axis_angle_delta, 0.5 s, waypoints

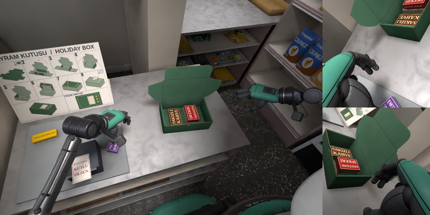R 428 -262 164, 21 20 -96, 71 64 29, 46, tips 15 17 124, 24 77 126, 6 77 125, -10 40 66, -21 39 60. L 463 241 124, 0 -2 -100, -76 65 -1, 78, tips 14 0 124, 24 -93 125, 6 -93 125, -10 -40 66, -21 -39 60. Base. Camera 148 205 696, 54 -21 -81, -29 -95 5

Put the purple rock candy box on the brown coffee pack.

right position: 0.0 0.0 0.0; rotation: -0.35 0.51 0.78 0.4; gripper: 4.6; thumb: 0.0 0.0 0.0; index: 0.0 -0.1 0.0; middle: 0.0 0.1 0.0; ring: 0.0 0.1 -0.1; little: 0.0 0.0 0.0
left position: -0.3 4.3 -5.6; rotation: 0.00 0.00 1.00 14.0; gripper: 7.8; thumb: 0.0 0.0 0.0; index: 0.0 0.1 0.0; middle: 0.0 0.1 0.0; ring: 0.0 0.0 -0.1; little: 0.0 0.0 -0.2
base: 0.0 0.0 0.0
